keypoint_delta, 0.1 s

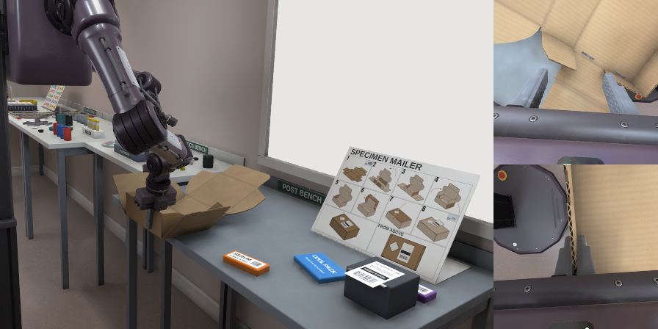R -258 478 1260, -18 96 23, 78 -1 63, 3. L -280 353 1492, 22 98 0, -43 9 -90, 70. Base. Camera 505, 1 22 98, 100 -6 0

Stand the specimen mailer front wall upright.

R500501501503499501496500495 L501502501
